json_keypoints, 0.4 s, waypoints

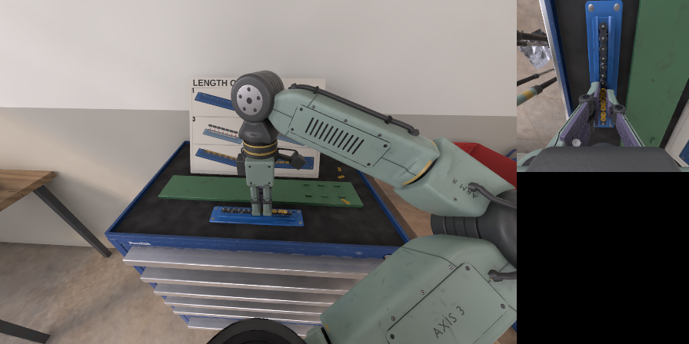R 522 -16 40, -5 -3 -100, 100 -8 -5, 9. Base. Head -1 37. Camera 243 -2 354, 80 -2 -60, -2 -100 0
{"arm": {"points": [528.3, -12.6, 159.6, 507.4, -15.2, 40.5, 536.7, -17.6, 39.1]}, "base": [0.0, 0.0, 0.000], "head": [-0.020, 0.648]}

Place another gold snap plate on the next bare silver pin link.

{"arm": {"points": [527.2, -13.1, 160.7, 499.9, -14.6, 41.7, 544.1, -18.2, 39.9]}, "base": [0.0, 0.2, 0.000]}
